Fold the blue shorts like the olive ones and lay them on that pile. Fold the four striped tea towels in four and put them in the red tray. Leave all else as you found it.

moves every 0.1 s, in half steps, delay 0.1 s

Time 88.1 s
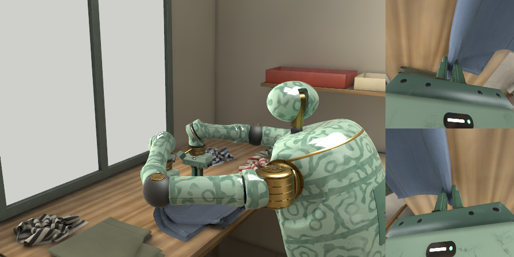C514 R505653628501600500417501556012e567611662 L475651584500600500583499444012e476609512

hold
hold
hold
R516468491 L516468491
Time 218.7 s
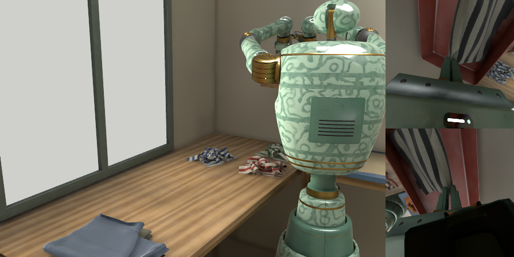C514 R652552780514590540553459574008e694516708 L624550799514590540447541426003e566521728

R517534523504500502500 L517536523
R517536523 L517536523504498502500
R517536523504500500500 L515536521
R517534523504498500500 L515536521
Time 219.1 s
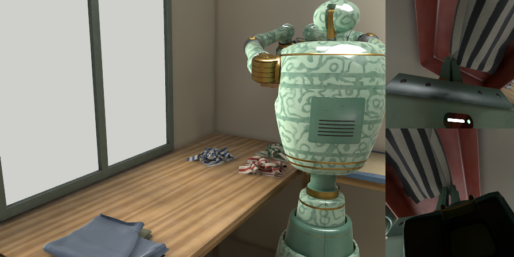C514 R655560785514590542553458573008e696522710 L628559804514590542447543426003e572526729

R517536523502498502500 L517536523502500502500
R517536523502500504500 L517536523504500502500
R515534521 L517534521504500502500
R508520514 L508520514
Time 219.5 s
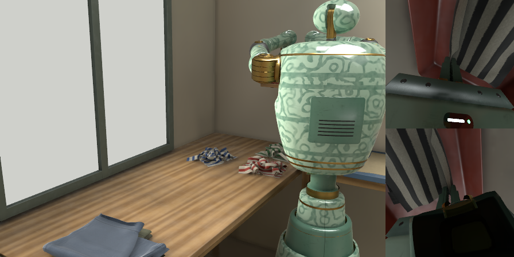C514 R659568791513589543553457573008e697528711 L631567809513589543447543427003e579530730

hold
R500498498 L498502498
hold
hold
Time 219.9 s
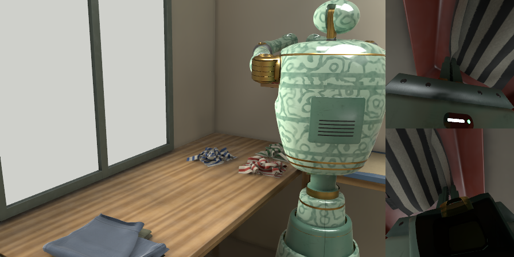C514 R660571792512589544553457573008e697529711 L633569811512589544447544427003e582532730

R502498500500500500510 L500500500498500502510
R502496502500500502515 L500498502498500502519
R502494502498500502500 L502496502
R502494502498500502511 L502494502498500500511
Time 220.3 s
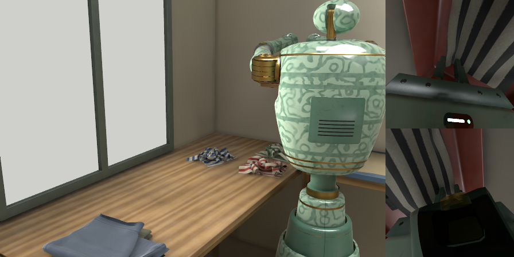C514 R660571793512589544553457573023e697529711 L633569811512589544447543427022e584532729

R500494502 L500494502
R502494502 L502494502
R500482500 L502482500500500502500
R500470498500500500503 L500470498500500502503
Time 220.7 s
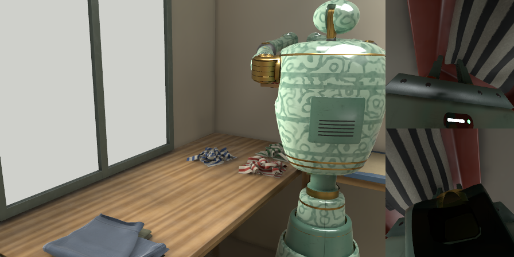C514 R661570793511590543553458573034e697529711 L633568812512590543447542426033e587531729

R498464496 L498462496
R496462492 L496460494
R487450474496500498500e494464492 L487450476498500498500
R478436455494500498500 L478436457496500498500
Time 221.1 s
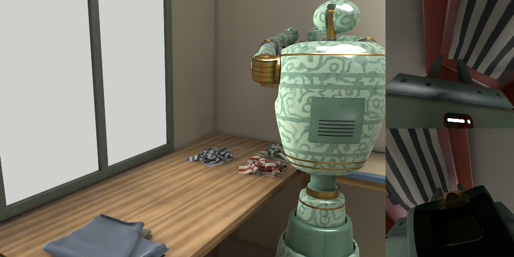C514 R661563793511590543553458574037e695526711 L633561811511590543446541426036e589528728

R472428443494500498500 L470426443494500498500
R472428441494502498503 L472426441492500498503e446456492
R474430445494502500500 L476428445492500500500
R476434449492500500500 L476434449492500500500
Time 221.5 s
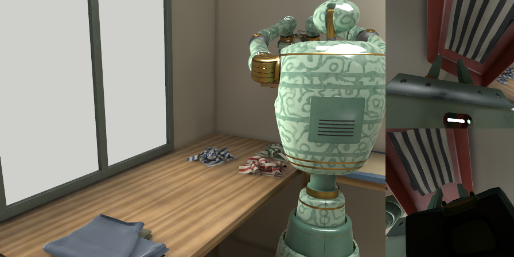C514 R655549783512591539553460575040e695516708 L628547801512591539447540425037e576520728

R485460467 L483460467
R494484486 L492484486
L500498498
hold
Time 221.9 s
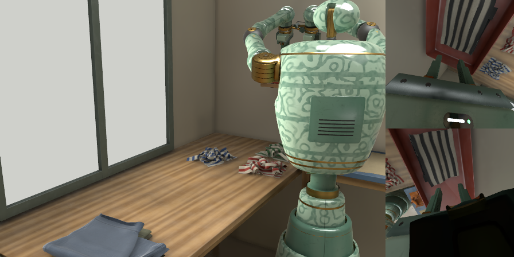C514 R652540776512592537553463576040e693510706 L624538794512592537447537424039e571515726

hold
hold
hold
hold
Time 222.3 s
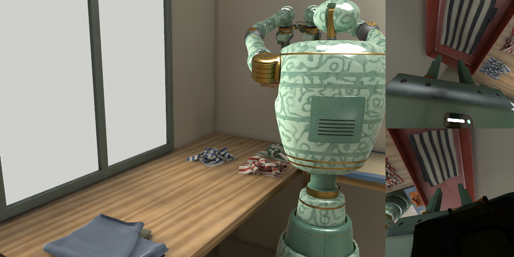C514 R652540776512592536553463576040e693510706 L624538794512592536447537424039e571515726

B500500501
B496502509
B489505524
B481508541
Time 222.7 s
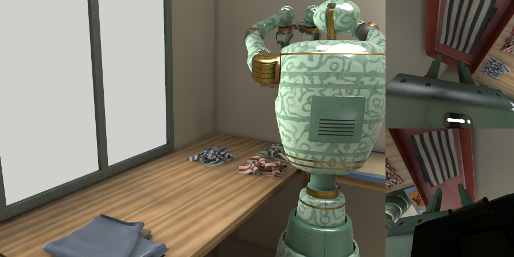C514 R651540776512592536553463577040e692510706 L623539794512593536447537423039e570515725

B475510555
B471512564
B469513568
B469513568
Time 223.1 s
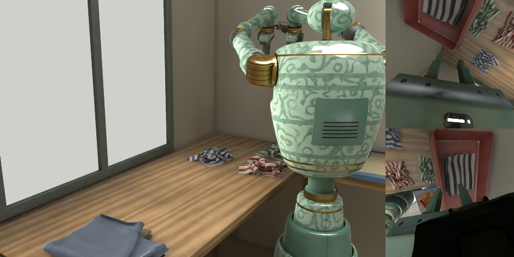C514 R623540768506592538540463584040e675510705 L593538782506592538460537416039e551515706

B471512563
B476510553
B482507539
R506500504500500500500 B490504522
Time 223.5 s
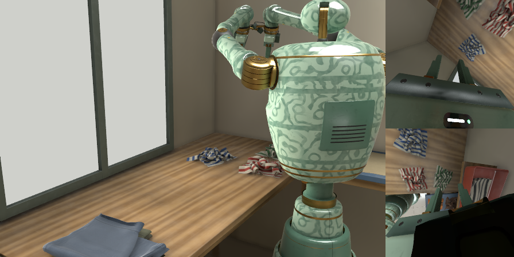C514 R591540753499592538524463590040e654510701 L559538761500592538476537410039e531515679

B496503511
B495506515
B489511531
B483517548
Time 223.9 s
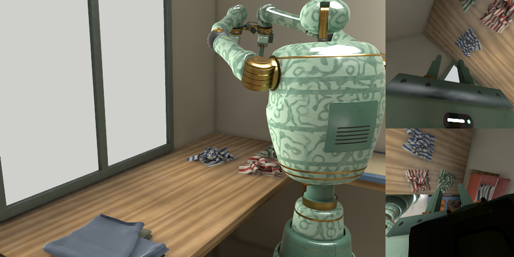C514 R583540749497592538520463591040e647510699 L550539755497593538480537409039e526515670

B479521561
B476523568
B475523570
B477522567
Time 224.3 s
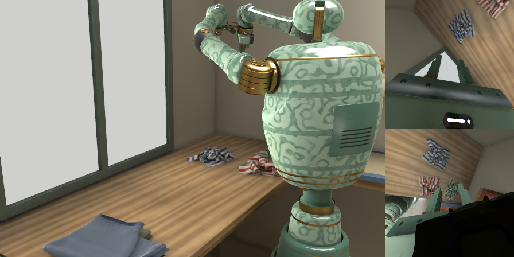C514 R553540730491592537504463593040e625510692 L520538730491592537496537407039e511515644

B480520559
B484516546
B489510530
B495505514
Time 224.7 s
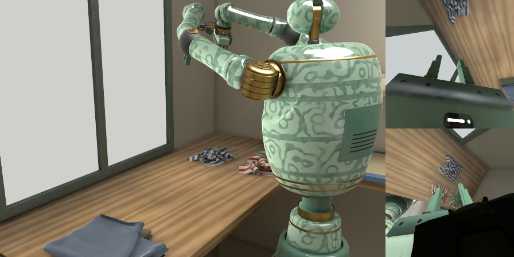C514 R526540705485592535488463592040e604510681 L493538700485592535512537408039e500515614

B498505511
B496511523
B492518541
B489525555
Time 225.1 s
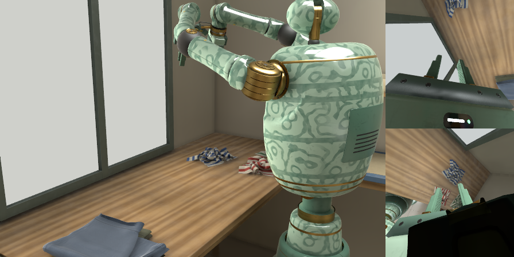C514 R520540700483592534483463592040e598510678 L487539693483593534516536408039e497515605

B487529564
B486531568
B486531568
B487528561
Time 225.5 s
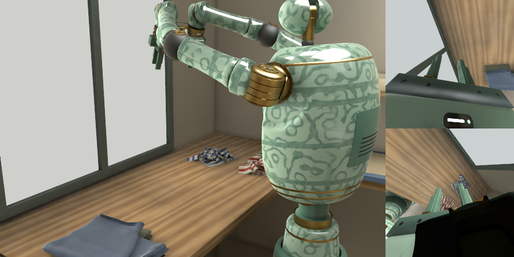C514 R493540669477592531467463587040e574510663 L462538656477592530533537413039e488515574

B489523551
B493517537
L506498506 B496509520
hold
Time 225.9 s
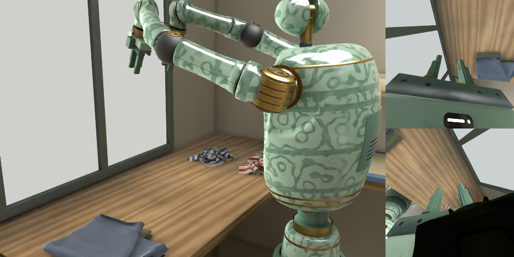C514 R475540640473592527454463581040e556510647 L447538623473592527546537419039e485515546

hold
hold
hold
hold
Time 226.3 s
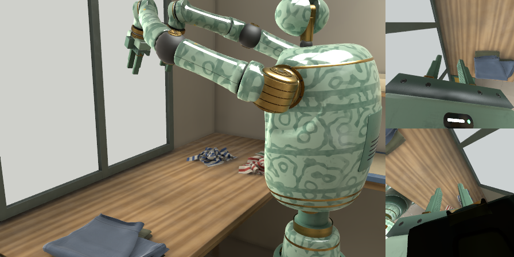C514 R475540639472592526453463580040e555510646 L446538622472592526546537419039e485515544

hold
hold
hold
hold
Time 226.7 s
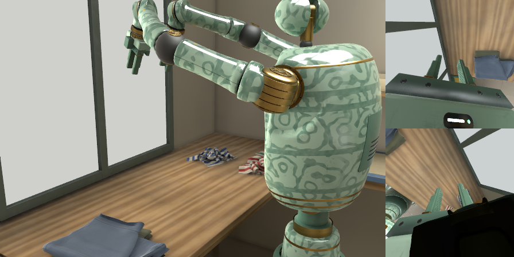C514 R474540639472592527453463580040e555510646 L446538621472592526547537420039e485515544

hold
R500504500 L500504500
R500514500e496518504 L500514500e494524504
R500528500e492534508 L500528500e488544504
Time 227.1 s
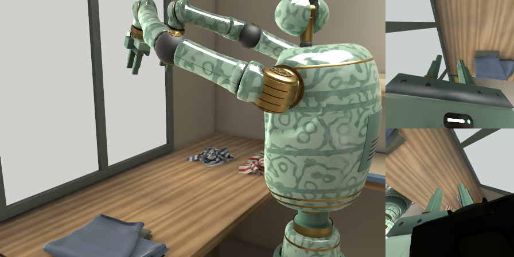C514 R474540639472592527453463580040e555510646 L446539621472592526547537420039e485515544

R498540502e490546512 L498542500e484558505
R498548502e491550516 L498548502e482562503
R502558500e491556520 L500558500500500498500e478568501
R502560500500500498500e491556520 L500562500e478566499
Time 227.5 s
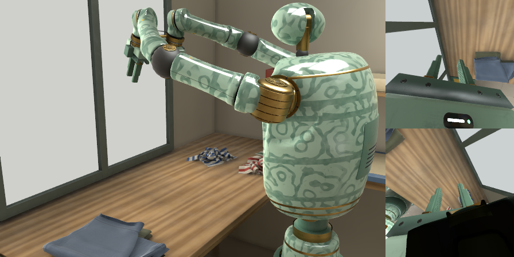C514 R474549639473592527453463580040e554519649 L446547622473593526547537419039e482526544

R500548500e492542514 L500548500e482552499
R500536500e494532512 L502534500e486540498
R502530498e496530512 L504528498e486534498
R502530498e496532512 L502532500e486536498
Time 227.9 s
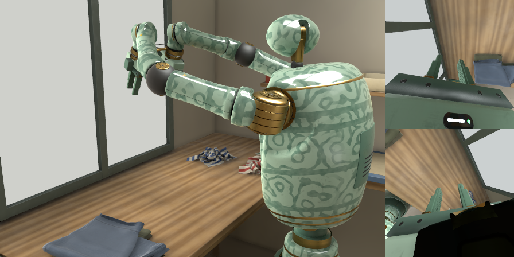C514 R474560639473593527453463580040e552529653 L445558622473593526547536419039e478538544

R500540500e495536516 L500542500e482546499
R500544500e495538516 L500544500e482548499
R502540500e495534516 L500538498e482542499
R504538498e495534516 L502536498e482542499
